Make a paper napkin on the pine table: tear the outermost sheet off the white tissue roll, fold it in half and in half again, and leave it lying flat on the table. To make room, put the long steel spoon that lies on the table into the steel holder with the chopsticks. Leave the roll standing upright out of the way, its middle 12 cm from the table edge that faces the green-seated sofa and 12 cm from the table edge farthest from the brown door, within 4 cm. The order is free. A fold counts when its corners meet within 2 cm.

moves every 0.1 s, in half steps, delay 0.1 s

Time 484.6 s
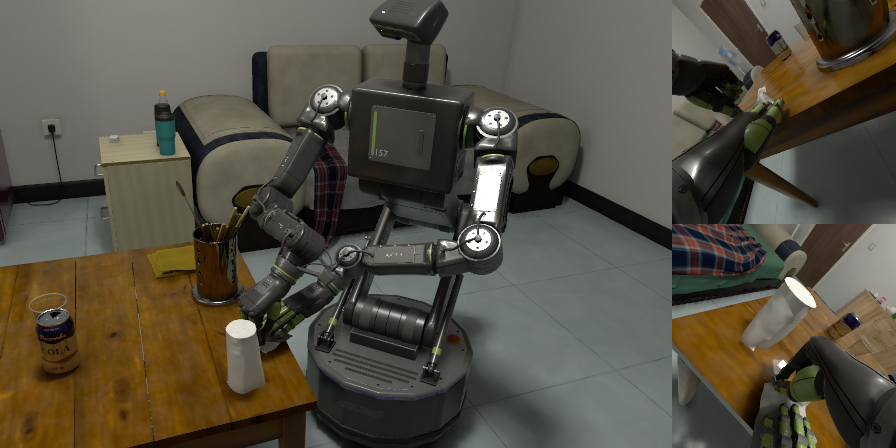C524 R463677491492599493423489437000t514540625i517551626m506544568r490541560l479540555e461643582 L478696521477596483576529558029t555396574i527357597m504347602r482355597l460377585e580636525

R503492501t501506498i501495498m500500501r500500501l500500501
Rm500500498r500500499l501500499
Rr500500498l501501498
Rm500500498
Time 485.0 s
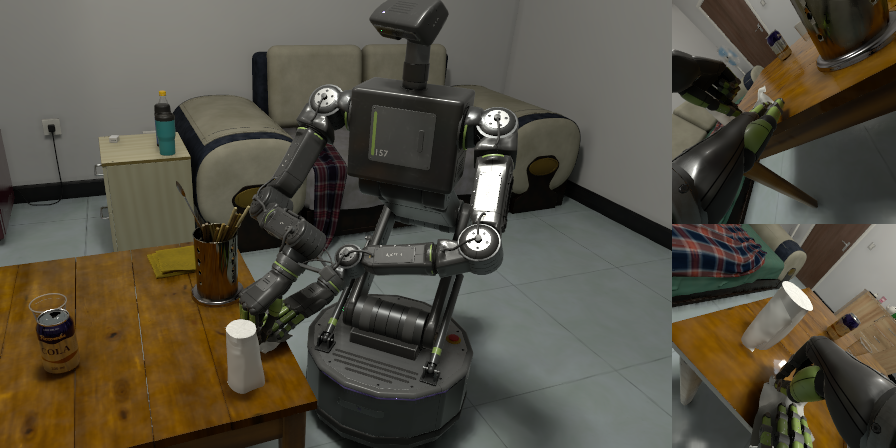C524 R464676491492599493423490437000t514541624i517552626m506544570r490541563l479539557e461643582 L478696521477596483576529558029t555396574i527357597m504347602r482355597l460377585e580636525

Rr500501499
Rt501504498l500500499
R499498498502496499500t501501499i501499500l501500500
R495496496502492499500t500493500i499507501m500500503r500500502l500500502
R491496496503490498500t500485500i498516501m500500505l501498503
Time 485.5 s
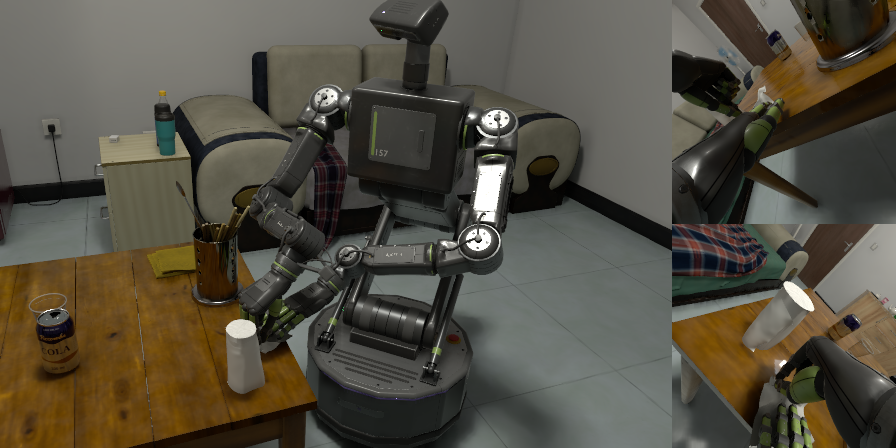C524 R464676491493600494424490436000t514540624i517553626m506544569r490541561l479540555e461643582 L478696521477596483576529558029t555396574i527357597m504347602r482355597l460377585e580636525

R488496496502486496500t500485500i498515500m500500505r500500502
R490496495501488497500m500500502r500500502l500500502
R494496499502494499500t500496500m500500501l500500501
R500498500r500500502l500500501 L506510501
